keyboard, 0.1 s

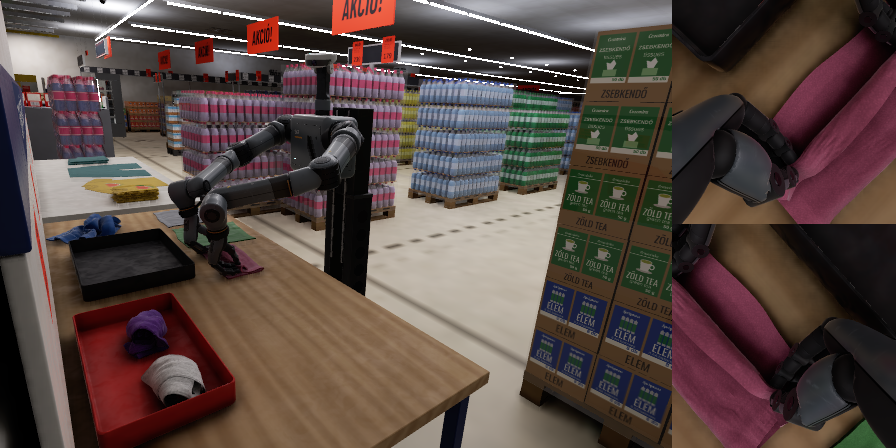R -422 503 1320, 59 67 46, -35 72 -60, 0, tips 17 40 122, 24 57 124, 6 55 123, -13 53 121. L -304 506 1174, 59 67 45, 66 -72 20, 0, tips 18 -40 122, 24 -57 124, 6 -57 124, -13 -53 121. Base. Camera 537, 1 29 96, 100 -4 0

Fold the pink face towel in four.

R> r1 s1 thumb 0 -6 2 index 0 4 1 middle 0 4 0 ring 0 3 0 L> r1 x1 thumb 0 7 2 index 0 -4 1 middle 0 -3 0 ring 0 -4 0
